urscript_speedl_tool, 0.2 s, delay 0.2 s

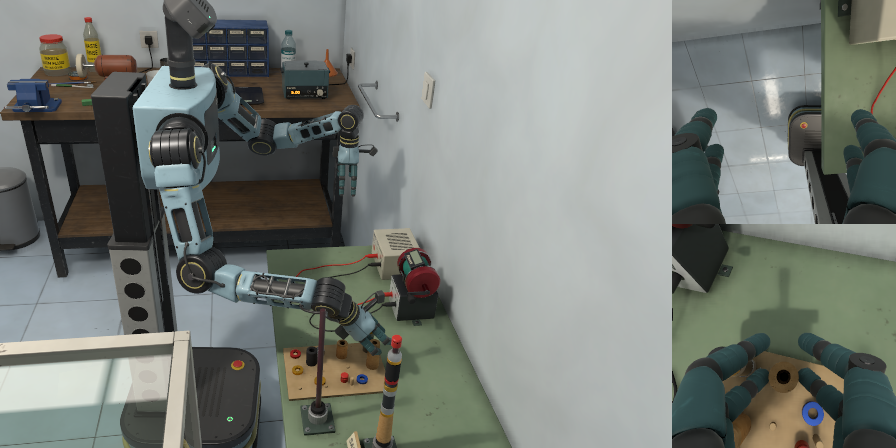R 154 981 1085, 59 77 25, 39 0 -92, 23, tips 19 -19 131, 19 20 131, -19 20 131, -19 -21 131. L 78 880 1713, 0 100 0, 4 0 -100, 112, tips 19 66 131, 19 -66 131, -19 -66 131, -19 66 131. Base. Camera 1810, 3 52 85, 100 -5 0

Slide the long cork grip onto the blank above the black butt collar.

speedl(in_tool([0.027, -0.001, -0.031, 0.00, 0.00, 0.00]), a=5) # right
rq_move(255) # right
set_thumb([0.000, 0.021, -0.006]) # right
set_index([0.000, -0.037, -0.016]) # right
set_middle([0.000, -0.036, -0.011]) # right
set_ring([0.000, 0.031, -0.016]) # right
speedl(in_tool([0.000, 0.000, 0.000, 0.00, 0.00, 0.00]), a=5) # left
rq_move(0) # left
set_thumb([0.000, 0.000, 0.000]) # left
set_index([0.000, 0.000, 0.000]) # left
set_middle([0.000, 0.000, 0.000]) # left
set_ring([0.000, 0.000, 0.000]) # left
set_base([0.000, 0.000, 0.00])
